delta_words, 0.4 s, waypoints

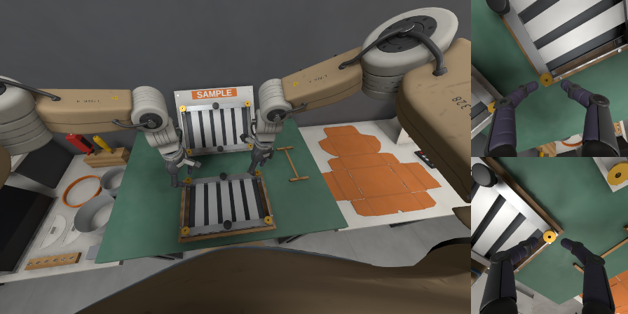R 88 520 323, 0 100 0, 64 0 77, 37, tips 0 -27 146, 0 27 147. L -185 518 281, 0 100 0, -32 0 -95, 37, tips 0 27 146, 0 -26 147. Base. Camera 606, 0 81 59, 100 0 0

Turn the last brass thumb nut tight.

R open 1t500499499i500500500 L left 1 down 1 away 8 ccw 13 open 1t500500500i500499500 B500500500
